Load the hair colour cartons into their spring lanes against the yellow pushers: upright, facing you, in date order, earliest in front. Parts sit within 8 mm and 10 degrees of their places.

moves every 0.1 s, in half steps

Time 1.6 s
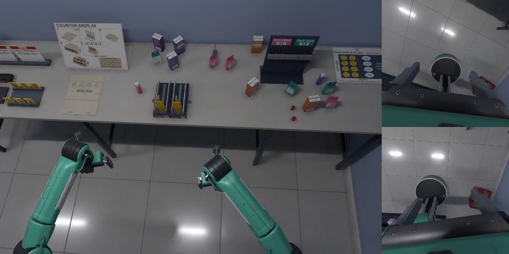C565 R507795324500600500599500515110e560773253 L388796343500600500599500515110e353767259

R497456496e499456504 L497456496e501458504
R499456496e499456504 L497458496e501458504
R499464496e501460504 L497466496e499460504
R498478498e501470504 L499478496e499472504
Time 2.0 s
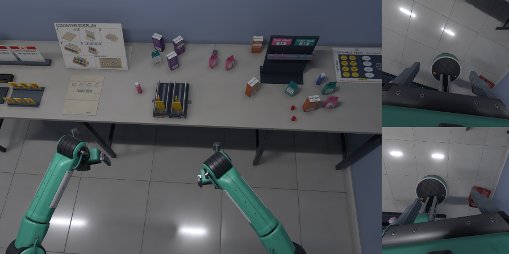C565 R508788324500600500599500515110e561764253 L388788342500600500599500515110e352757259

R498490498e499486504
hold
L498498498
hold
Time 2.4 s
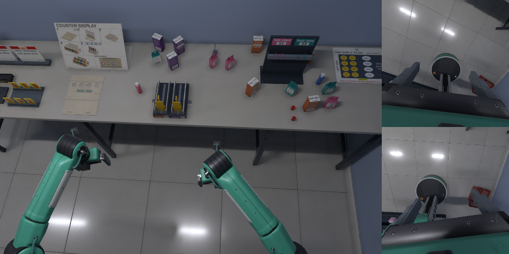C565 R508787324500600500599500515110e561762253 L388788343500600500599500515110e352755259

hold
hold
R495502495498498500500
R490512490494496499500
R483524485489494498500
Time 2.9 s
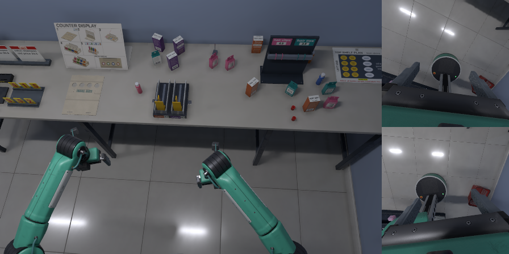C565 R507789323500600497599500517110e561763253 L389788342500600500599500515110e352755259

R476536478484492499500
R470548469477490498500
R468560457471488497500
R468568447465486498500
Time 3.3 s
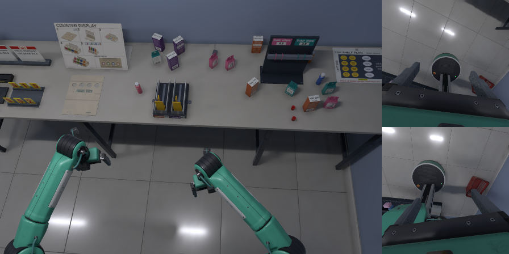C565 R501801316503598480597502524110e560763257 L388788343500600500599500515110e352755259

R472574438461490499500
R494572436464506501500e510516512
R524552453478532500500e531520482
R549524479498550502500e549526459
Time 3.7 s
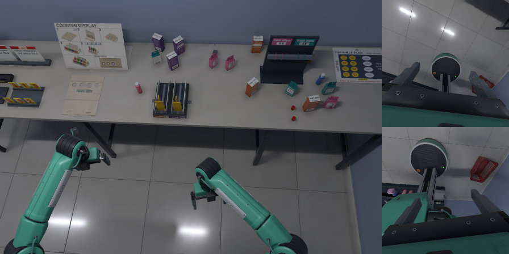C565 R502814306499592460599506512110e563767258 L388788343500600500599500515110e352756259

R561508499509558503500e556530449
R567504508513560504500e555534447
R566506515511562506500e554540448
R564510515510564508500
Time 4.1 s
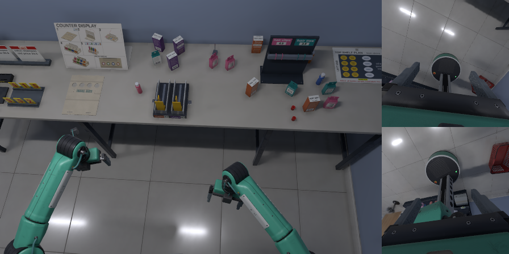C565 R516815308480594472595511470110e575774247 L389788342500600500599500515110e352755259

R562514515508568511500
R560518516504568513500
R556524518501568516500
R551532521497566519500
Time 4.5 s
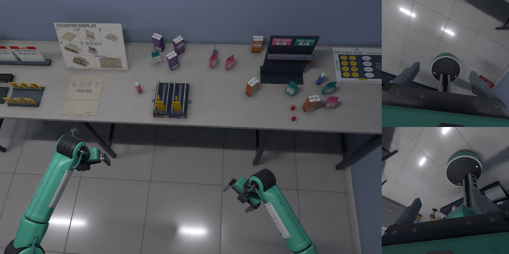C565 R529820313460591489567521429110e587789236 L389788342500600500599500515110e352756259

R543538525493566519500
R532542529490564522500
R520542533486560525500e531590494
R507546537483558530500e528598507
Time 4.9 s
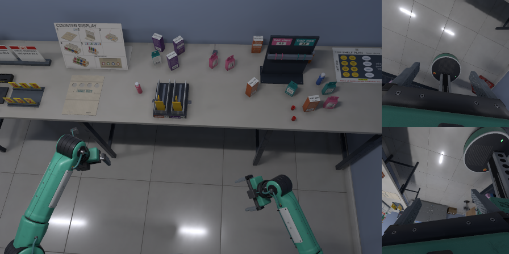C565 R535829319443582504525522406110e595807232 L388788342500600500599500515110e352756259

R493546542481554530500e522602518
R478546545479548528500e514600532
R466544547475542529500e508596543
R458544550474534525500
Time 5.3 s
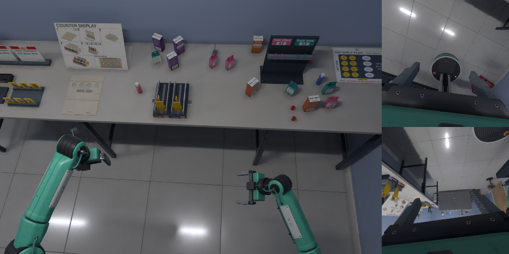C565 R531839330430570513489507401110e598827237 L389788343500600500599500515110e352756259

R450546552477526518500e492584567
R444550551478518512500e485578576
R436546550479510508500e476564582
R425542548480506504500e468554591
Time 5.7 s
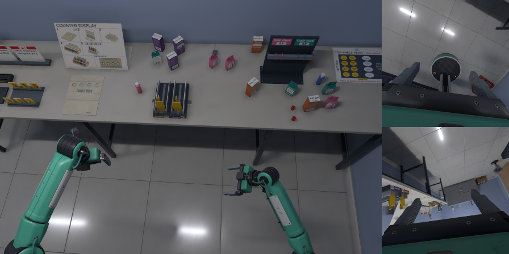C565 R519849341425565510478489403110e595842252 L389788342500600500599500515110e352756259

R419540545483502497500e463538590
R420542539486496490500e458528591
R421544535489490484500e452514594
R424542530490488477500e448502593
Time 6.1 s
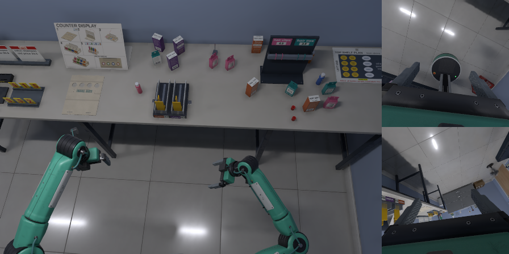C565 R503859350430572500480481404110e587848271 L388788343500600500599500515110e352755259

R427536525493486473500e445490589
R431532523497486470500e442480586
R437526522500486467500e439474580
R445518520502488467500e438468574
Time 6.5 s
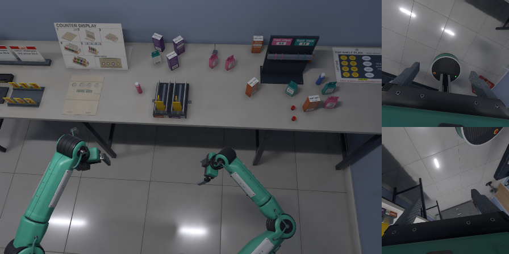C565 R489865355448585492486482403110e575844288 L389788343500600500599500515110e352756259

R450512517502488467500e441462566
R458506518504492467500e443460557
R465500519506494468500e446456550 Le501500508
R471498518506494468500e449454542
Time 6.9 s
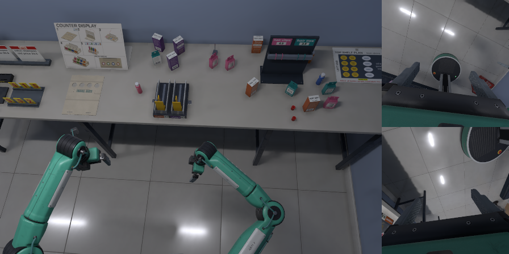C565 R481867359470595491488487402110e564836300 L388788343500600500599500515110e352755259

R478494514507494470500e450456538
R480490514507496472500e455460531
R484488513508498476500e458460526
R490488512508498478500e463466521
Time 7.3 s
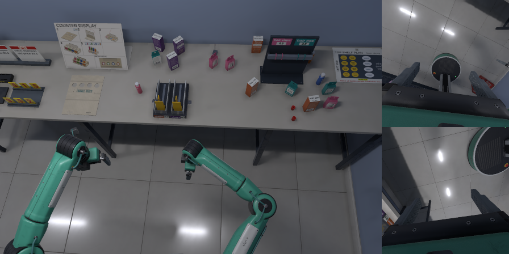C565 R478866362486599495489493401110e555827306 L388788343500600500599500515110e352755259

R494486511507498481500e468470516
R493488507505500485500e474478513
R495490505506500489500e479480510
R496492503504500491500
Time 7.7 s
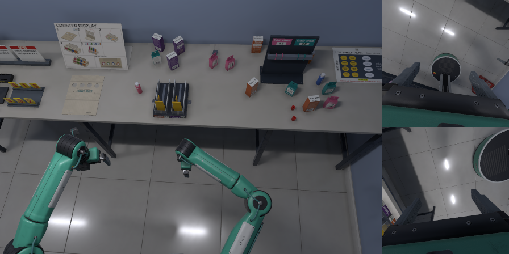C565 R477864365499600500489499401110e550821308 L388788343500600500599500515110e352755259

R498494500
hold
hold
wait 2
R497496494
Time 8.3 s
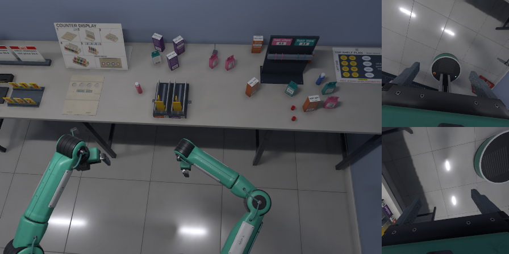C565 R476864365500600500489500401110e549820308 L388788343500600500599500515110e352755259

hold
hold
hold
B501500499
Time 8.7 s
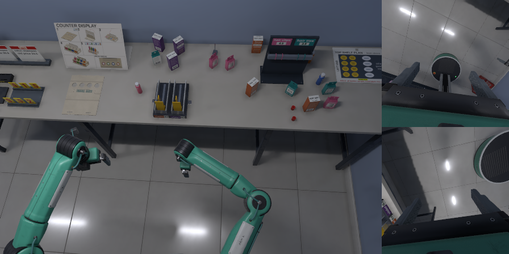C565 R476863365500600500489500401110e549820308 L388788343500600500599500515110e352755259

B504501497
R500498498 B509503495
B514505492
B518507489
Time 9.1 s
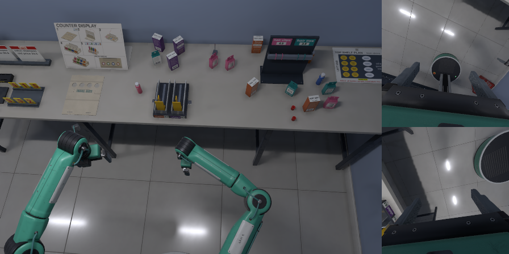C565 R477863368500600500487500401110e549820310 L389788347500600500599500513110e351755263

B523509485
B527510483
B532511480
B536513477
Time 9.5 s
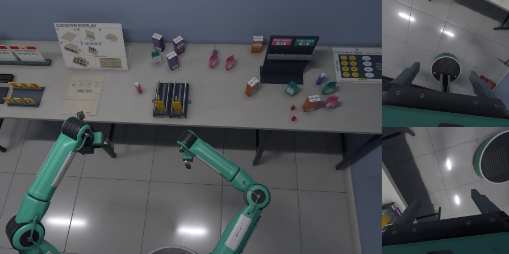C565 R480863377500600500482500402110e549820315 L391788361500600500600500508110e349755278

B540514475
B543515473
B546516471
B550518468
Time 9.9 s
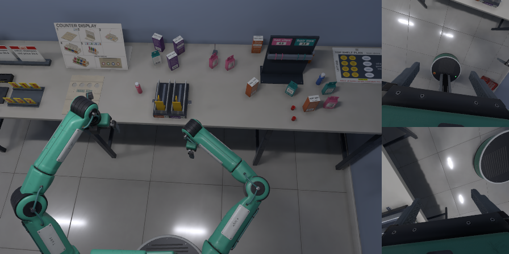C565 R486863390500600500474500403110e549820322 L396788381500600500600500500110e347755301

B553518466
B555519465
B557519464
B559520463
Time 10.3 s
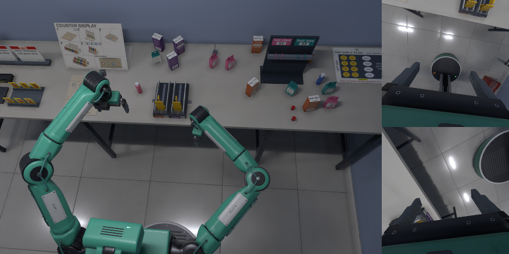C565 R494863406500600500464500407110e551820332 L404788407500600500599500490110e347755331

B562521462
B562521461
B562521461
B562521461
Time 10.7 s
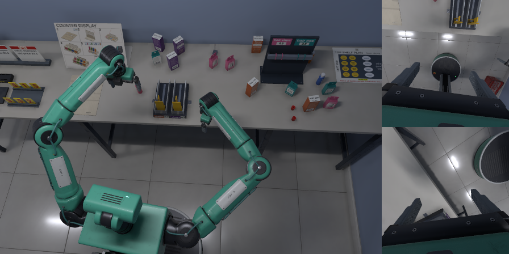C565 R506864424500600500454500411110e554820343 L416788435500600500598500479110e351755365

B562521461
B563521460
B563521460
B561521462
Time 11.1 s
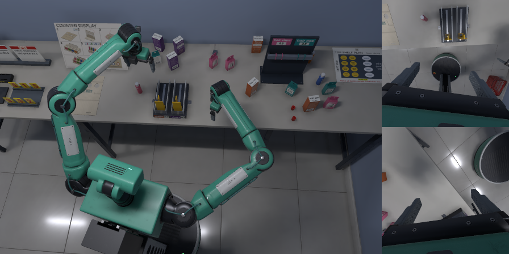C565 R519863439500600500444500417110e557820354 L431788460500600500595500467110e359755399

B560520463
B557519464
B556519464
B553519466
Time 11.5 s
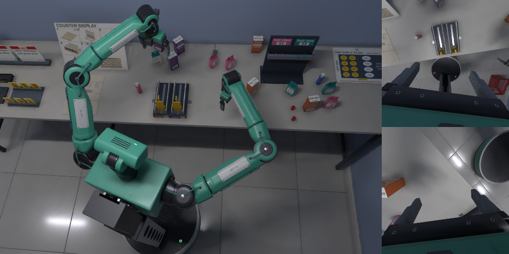C565 R533863452500600500436500423110e562820363 L448788482500600500591500458110e369755429

B550517469
B547516470
B544515472
B540515475
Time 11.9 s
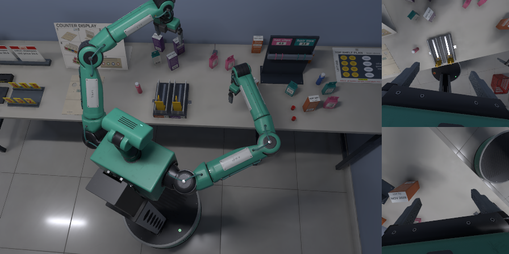C565 R545863461500600500430500429110e567820371 L463788499500600500587500450110e380755453

B537513477
B532511480
B527510483
B523509485
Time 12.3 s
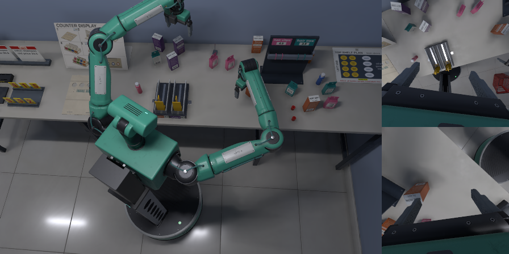C565 R554864467500600500426500433110e571820376 L473788509500600500584500445110e389755469

B518507488
B514505491
B510503494
hold
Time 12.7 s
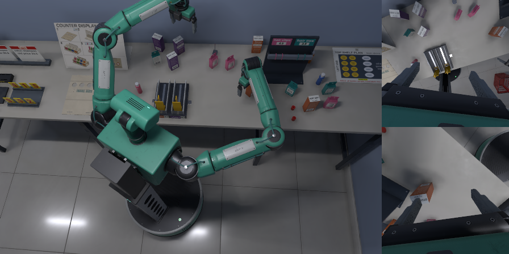C565 R557863469500600500424500435110e572820378 L478788513500600500582500443110e394755476

hold
hold
hold
hold
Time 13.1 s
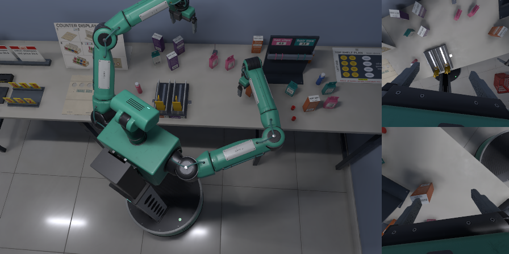C565 R557863469500600500424500435110e572820378 L478788513500600500582500443110e394755477

hold
hold
hold
hold
